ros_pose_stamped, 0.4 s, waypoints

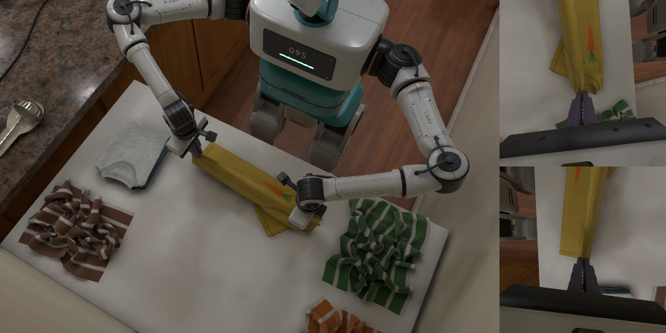R 396 -188 897, -13 1 -99, 99 -7 -13, 3. L 420 196 896, -13 1 -99, -99 6 13, 4. Base. Camera 877 272 2121, -38 -22 -90, -49 87 0
right_pose: {position: {x: 0.3961, y: -0.1884, z: 0.8968}, orientation: {x: -0.729, y: -0.682, z: 0.045, w: 0.047}}
right_gripper: {position: 0.0035}
left_pose: {position: {x: 0.4201, y: 0.1963, z: 0.8962}, orientation: {x: 0.683, y: -0.727, z: -0.050, w: 0.045}}
left_gripper: {position: 0.0036}
base: {forward: 0.0000, left: 0.0000, turn_left: 0.000}

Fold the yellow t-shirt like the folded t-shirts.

right_pose: {position: {x: 0.4184, y: -0.1874, z: 0.8668}, orientation: {x: -0.729, y: -0.682, z: 0.045, w: 0.048}}
right_gripper: {position: 0.0000}
left_pose: {position: {x: 0.4424, y: 0.1973, z: 0.8662}, orientation: {x: 0.683, y: -0.727, z: -0.049, w: 0.046}}
left_gripper: {position: 0.0000}
base: {forward: -0.0007, left: 0.0000, turn_left: 0.000}
